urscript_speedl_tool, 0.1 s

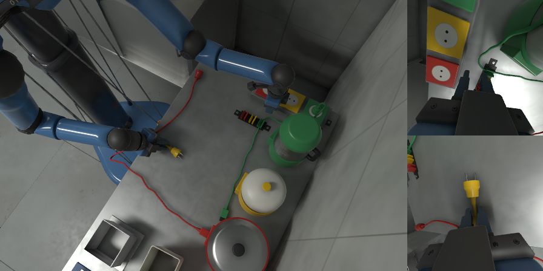R -194 1151 371, 52 83 18, -48 46 -74, 16. L 215 1090 498, 0 100 0, -37 0 -93, 28. Base. Camera 1174, -3 94 33, 100 4 0

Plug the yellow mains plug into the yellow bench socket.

speedl(in_tool([-0.016, -0.004, 0.000, 0.07, 0.04, 0.01]), a=5) # right
rq_move(220) # right
speedl(in_tool([0.000, 0.000, 0.000, 0.00, 0.00, 0.00]), a=5) # left
rq_move(180) # left
set_base([0.000, 0.000, 0.00])
